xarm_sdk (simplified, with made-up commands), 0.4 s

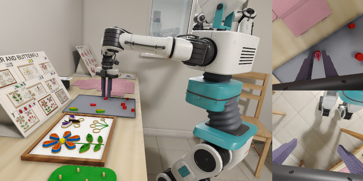R 312 -203 273, 0 0 -100, 0 100 0, 128. L 538 314 29, 0 0 -100, -91 -42 0, 27. Base. Camera -318 856 370, 71 -65 -28, -65 -75 9
right.set_servo_cartesian([311.8, -202.9, 273.5, 179.9, 0.0, 180.0])
right.set_gripper_position(850)
left.set_servo_cartesian([537.9, 314.3, 28.9, 179.9, -0.2, -65.3])
left.set_gripper_position(178)
base.move(0.0, 0.0, 0.0)

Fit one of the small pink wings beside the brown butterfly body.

right.set_servo_cartesian([311.9, -202.8, 273.4, 179.9, 0.0, 180.0])
left.set_servo_cartesian([538.1, 315.3, 23.9, 180.0, -0.2, -64.9])
left.set_gripper_position(112)
